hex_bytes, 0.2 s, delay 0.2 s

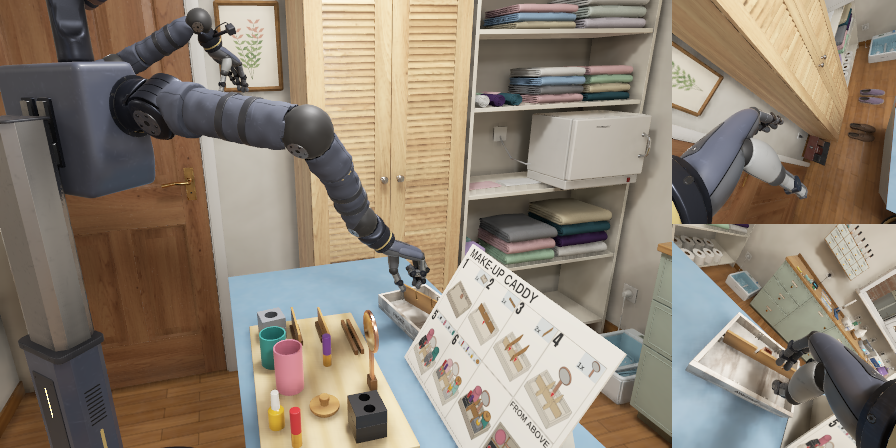R 171 518 1053, 15 99 -8, 93 -11 36, 22, tips 15 28 124, 24 65 125, 6 65 125, -10 40 66, -21 40 59. L -331 55 1554, 0 100 0, -49 0 -87, 96, tips 15 12 123, 21 -106 124, 4 -106 125, -13 -107 122, -28 -104 102. Base. Camera 632, -1 32 95, 100 3 0

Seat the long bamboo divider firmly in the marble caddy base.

8138598668098067F0C66800800800800800800800800800800800800800800800800800800800800800000800800800800800800800800800800800800800800800800800800
